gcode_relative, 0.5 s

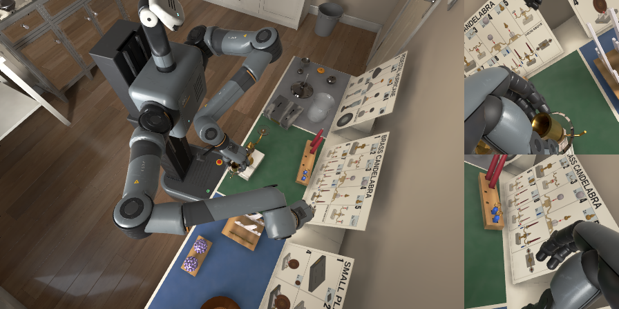R 600 -302 222, 0 -1 -100, 71 71 -1, 60, tips 16 8 124, 27 85 124, 6 85 125, -13 40 66. L 355 -171 189, -1 0 -100, -100 -2 1, 30, tips 16 -22 123, 26 -70 125, 6 -67 124, -13 -42 57. Base. Camera 455 -516 996, -14 43 -89, 95 31 0

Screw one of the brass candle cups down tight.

T2 G91 G1 X0.7 Y0.5 Z0.8 A-0.7 B-1.8 C43.8 S31.2
T2 M100 (thumb) 1.1 -0.8 0.0
T2 M100 (index) 0.4 -2.0 -0.1
T2 M100 (middle) 0.0 -1.0 0.0
T2 M100 (ring) 0.2 0.4 7.4
